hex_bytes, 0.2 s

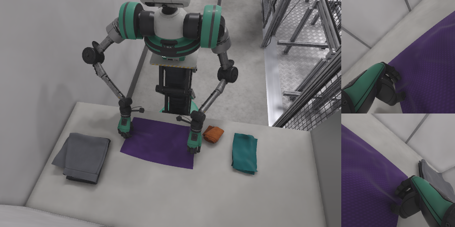R -340 1094 489, 1 100 -1, -25 -1 -97, 28, tips 15 22 125, 21 64 125, 4 66 125, -12 62 122, -28 66 109. L 38 1095 388, 0 100 0, 23 0 97, 33, tips 14 -20 124, 21 -68 125, 4 -68 125, -12 -67 121, -28 -73 110. Base. Camera 1950, -7 87 49, 100 8 0

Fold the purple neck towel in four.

7FF801805800800800CF080181D8038007D88008007D88008007D07FA7FF7D7800800800800800800800DA78017F48017FE81D80180081D80180082080080081A800800800800
